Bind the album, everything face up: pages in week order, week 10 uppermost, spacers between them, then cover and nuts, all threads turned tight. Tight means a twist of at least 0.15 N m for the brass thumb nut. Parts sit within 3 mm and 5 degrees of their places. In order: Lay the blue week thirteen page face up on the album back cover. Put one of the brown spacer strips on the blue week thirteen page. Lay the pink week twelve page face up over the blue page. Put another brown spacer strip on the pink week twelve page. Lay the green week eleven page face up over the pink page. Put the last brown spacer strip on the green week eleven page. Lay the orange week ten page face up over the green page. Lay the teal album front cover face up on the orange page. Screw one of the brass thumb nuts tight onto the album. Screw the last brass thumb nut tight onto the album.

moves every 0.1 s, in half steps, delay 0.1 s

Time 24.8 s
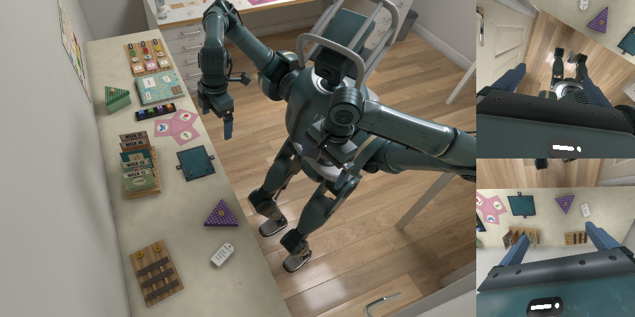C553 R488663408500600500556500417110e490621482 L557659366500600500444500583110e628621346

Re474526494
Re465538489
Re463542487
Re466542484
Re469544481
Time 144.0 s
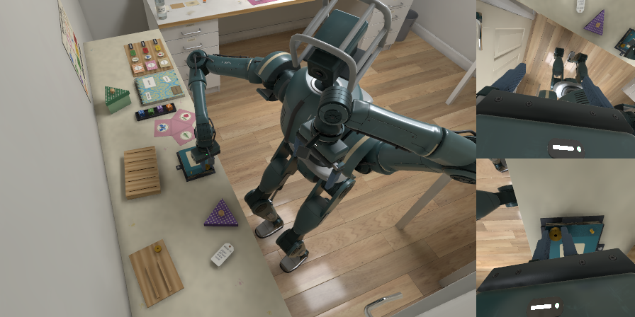C553 R473770448500600500406500467023e466689518 L552659366500600500445500583110e622622346

R500502500501618498500
R500502500500618497500
R500502500498618499500e503508505
R500502500498618499500
R500502500498618499500
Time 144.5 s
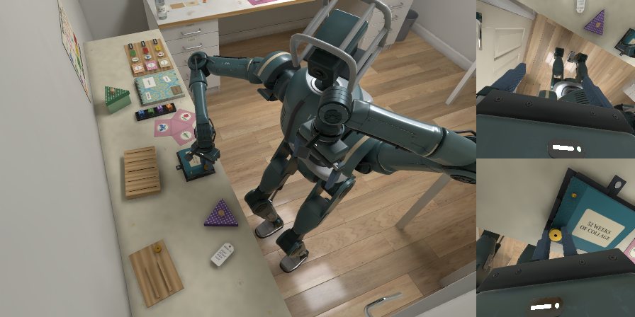C553 R473770448500600500429499570022e467691519 L552659366500600500445500583110e622622346

R500502500498620499500e503508503
R500502500498620499500
R500502500498618499500
R500502500498618499500
R500502500498618499500e503508503
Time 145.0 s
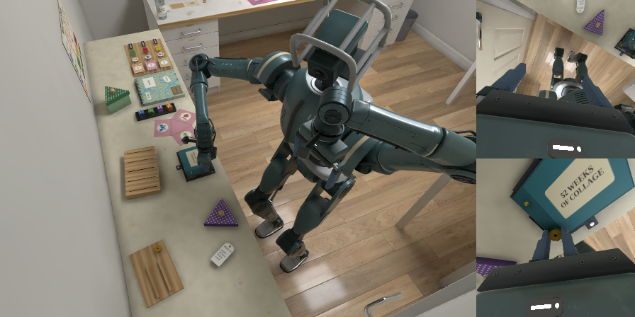C553 R473770448500600501533500594022e468695520 L552659366500600500445500583110e622622346

R500502500498618499500
R500502500498610499500
R500502500500570500500
hold
R500502500500504500500
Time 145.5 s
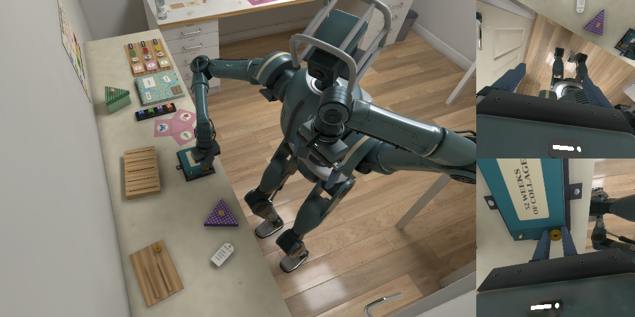C553 R473770448500600501589500546022e469696520 L552659366500600500445500583110e622622346

hold
hold
R500502500500498500511
hold
hold
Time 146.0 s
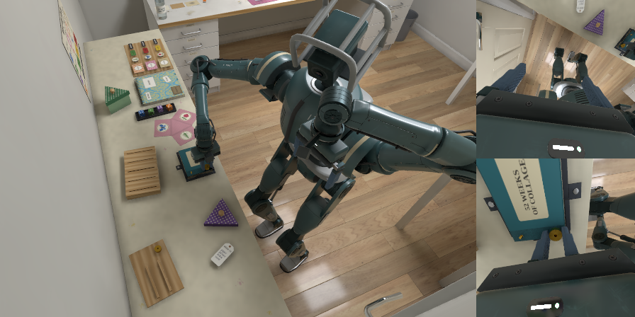C553 R473770448500600501589500546033e469696520 L552659366500600500445500583110e622622346

hold
R500500500500492500500
R500498500500450500500
R498498499500406500500e495486496
R500500500500386500500
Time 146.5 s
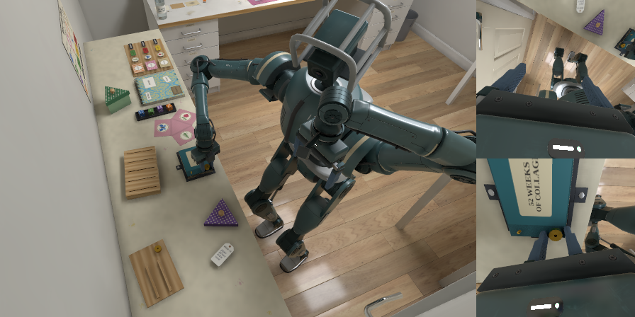C553 R473770448500600501566500575033e468695520 L552659366500600500445500584110e622622346

R501500498500382500500
R500500500499382502500
R500500500499382502500e495486496
R500500500502382501500
R498498499502382501500
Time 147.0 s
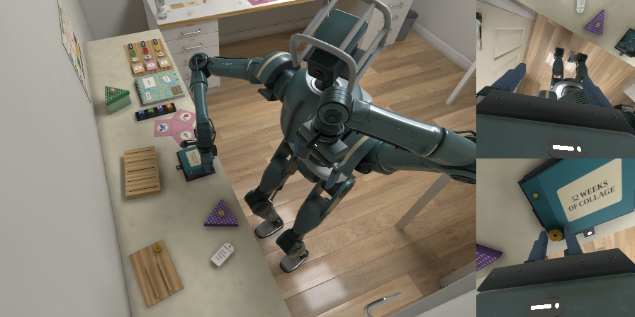C553 R473770448500600500461500592033e467692519 L552659366500600500445500583110e622622346

R500500500500382500500
R500500500500382500500e497488497
R500500500500382500500
R500500500500380500500
R500500500500380500500e497490497
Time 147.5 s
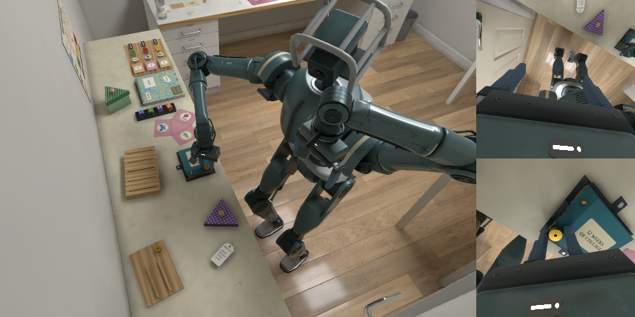C553 R473770448500600501400500505033e466690518 L552659366500600500445500583110e622621346

R500500500499382502500
R500500500499382502500e497486495
R500500500500382500500
R500500500502382501500
R500500500502382501500
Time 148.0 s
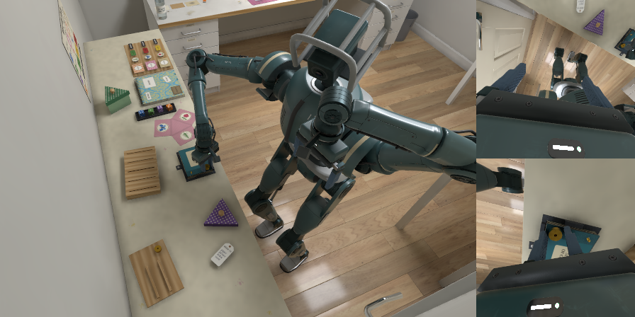C553 R473770448500600500463500407033e465687517 L552659366500600500445500583110e622622346

R500500500500382500500e497488495
R500500500500382500500
R500500500500382500500
R500500500500382500500e496486492
R500500500500382500500
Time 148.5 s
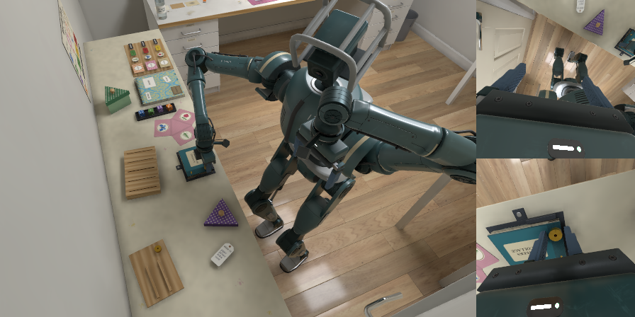C553 R473770448500600500559500419033e465684516 L552659366500600500445500583110e622622346

R500500500502390501500
R500500500500432500500
R500500500500476500500
hold
hold
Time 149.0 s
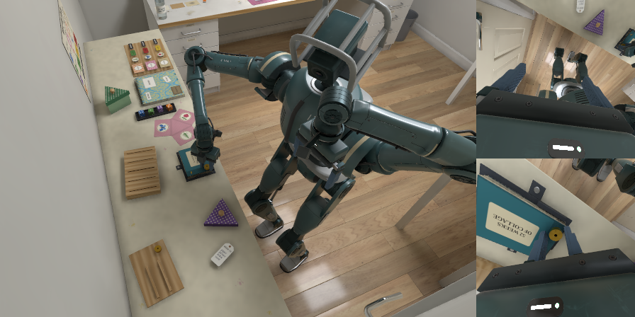C553 R473770448500600501592500460033e464682515 L552659366500600500445500583110e622622346

R502500501500500500467
hold
R500500500
hold
R500500500500508500500
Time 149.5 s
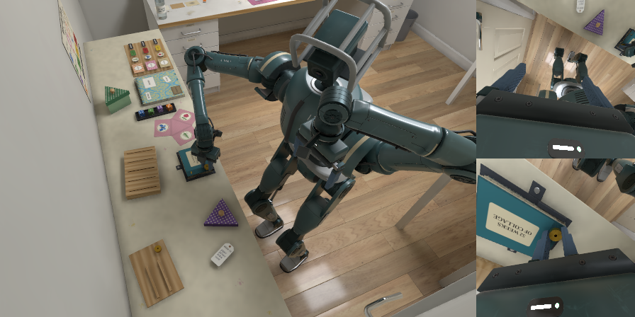C553 R473770448500600501592500460023e464682515 L552659366500600500445500583110e622622346

R500502500500550500500
R500502500500594500500e502508501
R500502500500614500500
R500502500498618499500
R500502500498618499500e503512505
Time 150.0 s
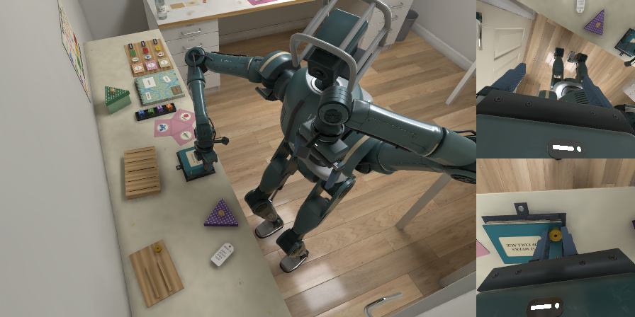C553 R473770448500600501534501406023e465685516 L552659366500600500445500583110e622621346

R500502500498620499500
R500502500500620500500
R500502500500618500500e502508504
R500502500498618499500
R500502500498618499500
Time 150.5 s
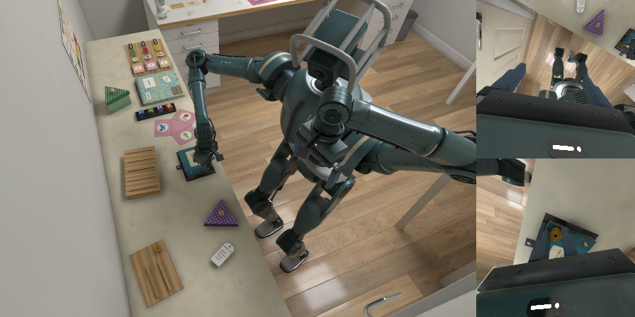C553 R473770448500600500430500429023e466687517 L552659366500600500445500583110e622622346

R500502500500618500500
R500502500500618500500e502508501
R500502500498620499500
R500502500498618499500
R500502500500618497500
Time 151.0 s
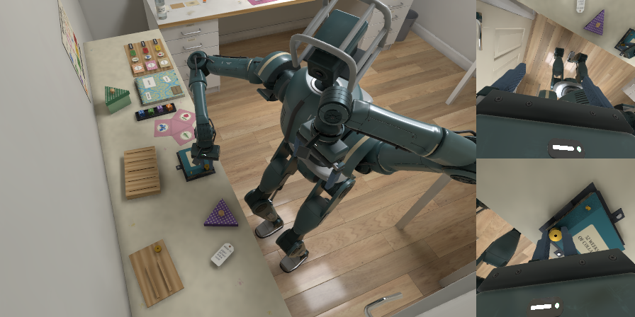C553 R473770448499600500406499533023e467691518 L552659366500600500445500583110e622622346

R500502500500618497500e502506501
R502502501498618499500
R502502501500618500500
R500502500498618499500
R500502500498620499500e503508503
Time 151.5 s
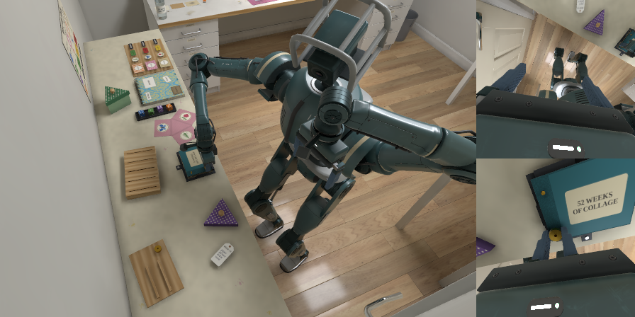C553 R473770448500600500488500599023e468694520 L552659366500600500445500583110e622622346

R500502500498620499500
R500502500498618499500
R500502500498618499500
R500502500500610500500e503508500
R498502499500568500500
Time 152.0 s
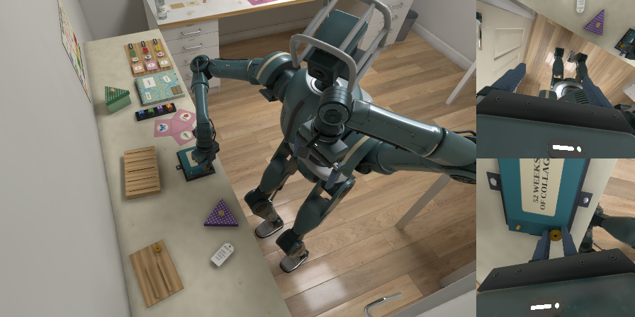C553 R473770448500600500583500555023e469696520 L552659366500600500445500584110e622622346

R498502499500524500500
hold
hold
R498502499500498500510
hold
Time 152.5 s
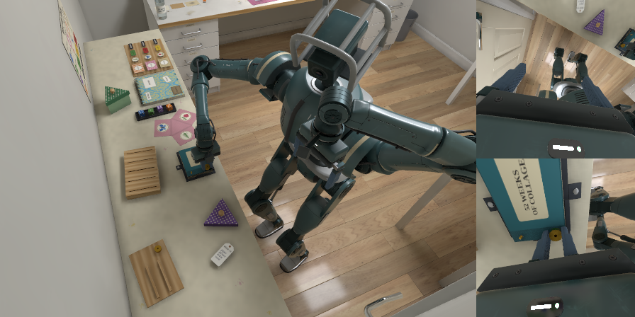C553 R473770448500600501589500546028e469696520 L552659366500600500445500583110e622622346

hold
hold
R502498501500492500500
R500498500500450500500
R500498500500406500500
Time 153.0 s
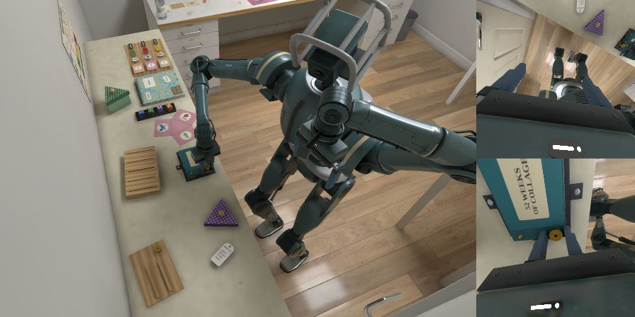C553 R473770448500600501580500560033e468696520 L552659366500600500445500583110e622622346

R500498500500386500500
R500500500500382500500e495488496
R500500500500382500500
R498500499499382502500
R500500500499382502500e497488497
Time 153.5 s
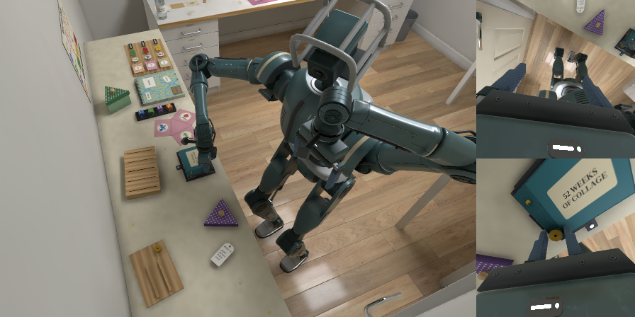C553 R473770448500600500472500596033e468694520 L552659366500600500445500583110e622622346

R500500500502382501500
R501500498502382501500
R500500500500382500500e495484496
R500500500500382500500
R500500500500382500500
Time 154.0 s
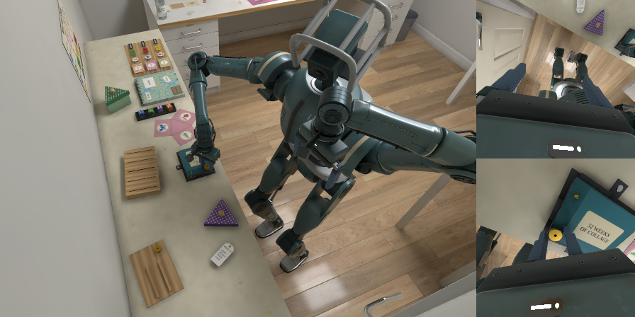C553 R473770448500600500404500527033e466690518 L552659366500600500445500583110e622621346

R500500500500380500500
R500500500500382500500
R500500500500382500500e495484496
R500500500499382502500
R501500498499382502500
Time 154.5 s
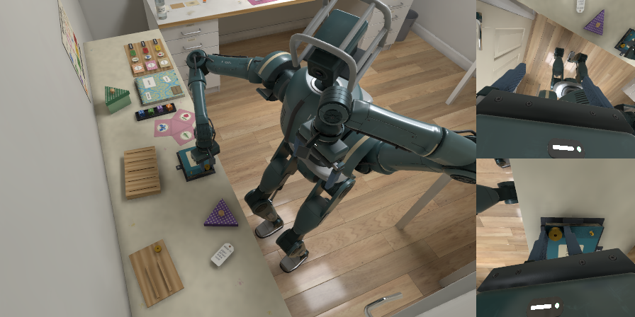C553 R473770448500600500434500425033e466687517 L552659366500600500445500583110e622622346

R500500500500382500500
R500500500502382501500e495486493
R500500500502382501500
R500500500500382500500
R500500500500382500500
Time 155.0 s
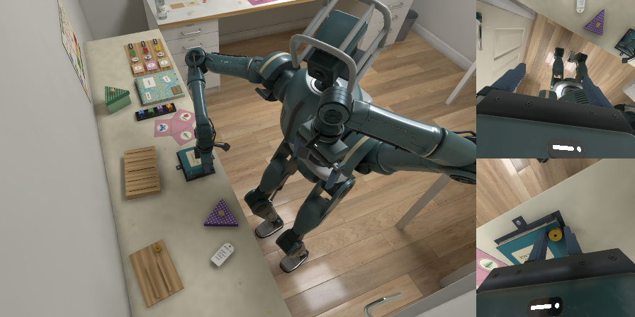C553 R473770448500600500539500408033e465685516 L552659366500600500445500583110e622622346

R500500500500382500500e496486492
R500500500500390500500
R500500500502432501500
R502500501500476500500
R500500500500496500500
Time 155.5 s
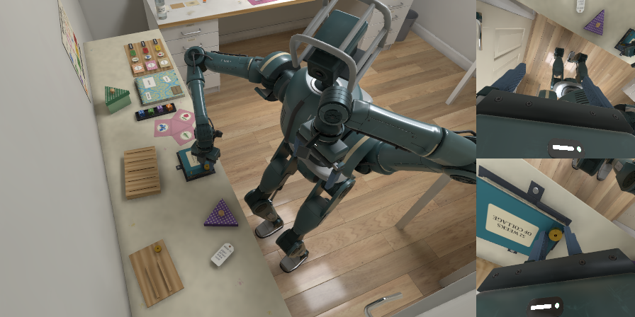C553 R473770448500600500592500460033e464682515 L552659366500600500445500583110e622622346

hold
R500500500500500500467
hold
hold
hold
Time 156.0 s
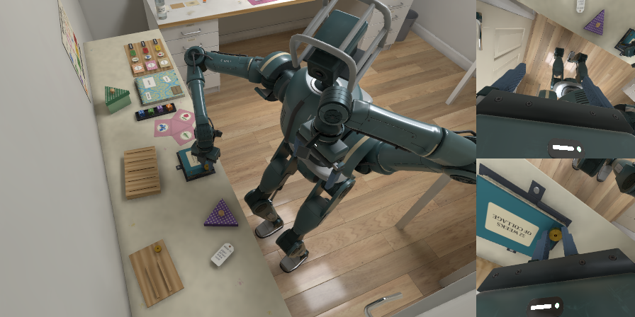C553 R473770448500600500592500460023e464682515 L552659366500600500445500583110e622622346

R500500500500508500500
R500500500500548500500
R500500500500590500500
R500502500500608500500e502508504
R500502500500612500500
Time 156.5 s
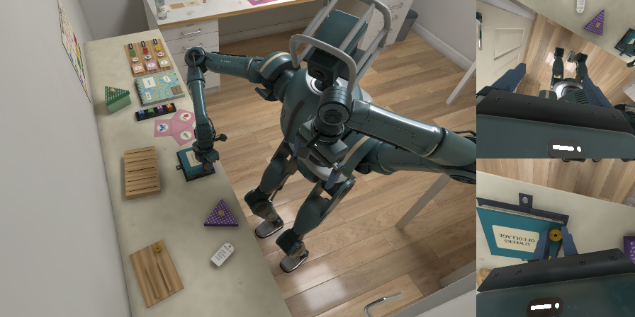C553 R473770448500600500556501417023e465684516 L552659366500600500445500584110e622622346

R500502500500612500500
R500502500498612499500
R500502500498612499500e502506504
R500502500498612499500
R500502500498612499500
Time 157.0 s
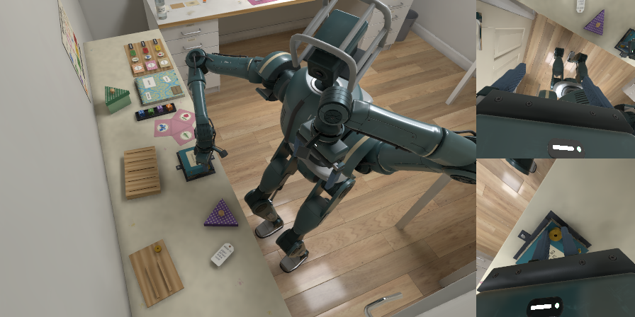C553 R473770448500600501455500411023e465687517 L552659366500600500445500583110e622622346

R500502500498614499500
R500502500500614500500
R498502499500612500500e502506501
R498502499498612499500
R498502499498612499500
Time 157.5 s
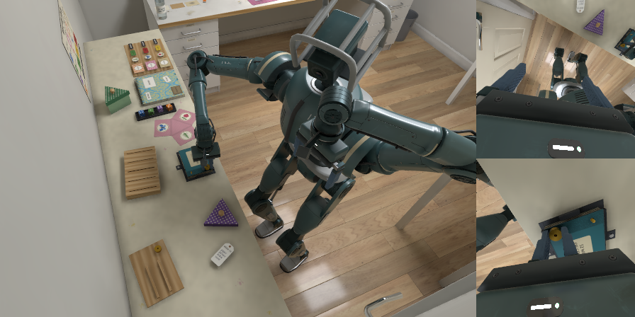C553 R473770448500600500400500497023e466689518 L552659366500600500445500584110e622621346

R498502499498612499500
R500502500498610499500e502504504
R500502500498596499500
R500502500500578497500
R500502500498560499500
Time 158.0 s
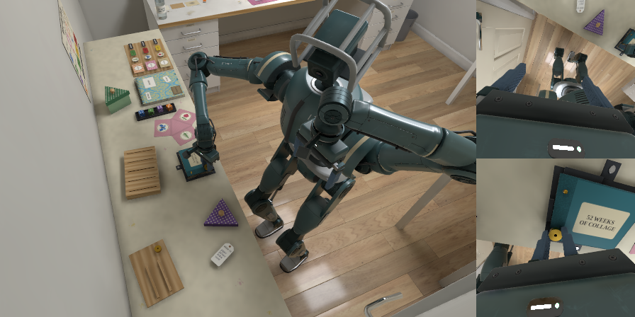C553 R473770448500600501437499578023e467692519 L552659366500600500445500583110e622622346

R500502500498546499500
R500502500498526499500
hold
R500502500500504500500
hold
